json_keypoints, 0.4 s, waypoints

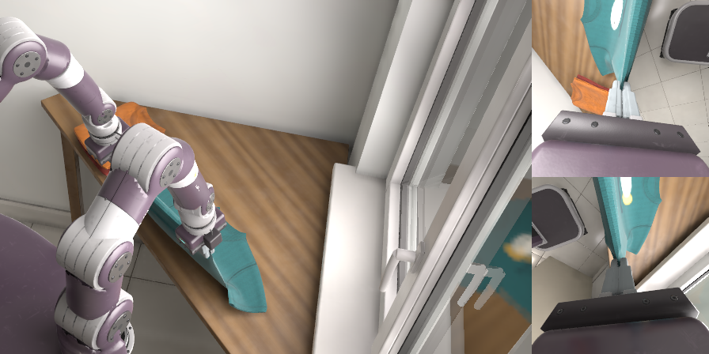R 388 -170 263, 21 -3 -98, 97 -12 21, 4. L 431 128 264, 23 -3 -97, -96 13 -23, 5. Base. Camera -355 -704 1604, 56 32 -76, 61 -78 12
{"right": {"points": [362.4, -166.6, 380.7, 376.4, -168.4, 260.9, 399.2, -171.2, 265.9]}, "left": {"points": [403.9, 131.2, 380.6, 419.0, 129.2, 260.9, 443.2, 125.9, 266.7]}, "base": [0.0, 0.0, 0.000]}

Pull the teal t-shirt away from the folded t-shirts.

{"right": {"points": [335.6, -161.4, 470.5, 355.2, -162.6, 351.7, 374.6, -163.3, 356.6]}, "left": {"points": [352.3, 138.5, 470.5, 369.7, 137.1, 351.0, 395.7, 135.8, 357.8]}, "base": [-0.1, -0.1, 0.000]}
